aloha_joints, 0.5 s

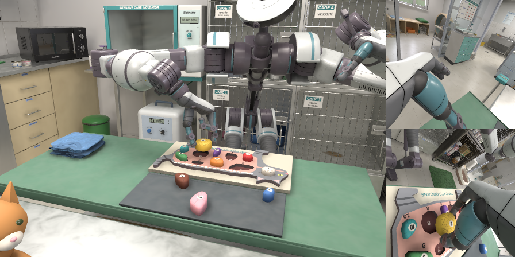R joints 125 72 -87 121 122 -63 -84, 594 -217 83, 30 16 -94, -49 87 0, 34, tips 21 19 153, 21 93 155, 9 55 79. L joints 96 61 -29 143 46 -103 121, 650 251 312, 61 -43 -66, -61 -79 -5, 119, tips 21 13 152, 30 -130 154, 6 -130 154. Torso joints 268. Camera 1588 -153 473, -94 -9 -33, -10 99 0
[1.676, 1.070, -0.505, 2.490, 0.805, -1.800, 2.113, 1.00, 0.021, 0.013, 0.152, 0.030, -0.130, 0.154, 0.006, -0.130, 0.154, 2.176, 1.252, -1.520, 2.109, 2.122, -1.107, -1.469, 0.29, 0.021, 0.019, 0.153, 0.021, 0.093, 0.155, 0.009, 0.055, 0.079, 0.268]

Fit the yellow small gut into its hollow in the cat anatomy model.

[1.677, 1.069, -0.507, 2.490, 0.804, -1.803, 2.113, 1.00, 0.021, 0.013, 0.152, 0.030, -0.130, 0.154, 0.006, -0.130, 0.154, 2.143, 1.279, -1.521, 2.128, 2.129, -1.136, -1.529, 0.16, 0.022, 0.030, 0.152, 0.022, 0.084, 0.154, 0.009, 0.055, 0.079, 0.268]
